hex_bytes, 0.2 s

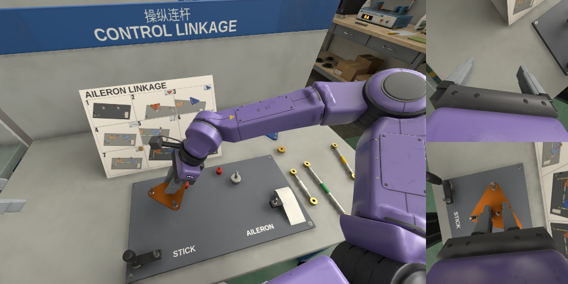R -119 442 263, -51 85 -12, -24 -1 97, 25. L -497 394 207, 28 85 45, 85 0 -53, 94. Base. Head -20 46. Camera 543, 0 72 70, 100 0 0

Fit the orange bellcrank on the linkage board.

7F581081F800800800D68800800800800800800000800800800800800
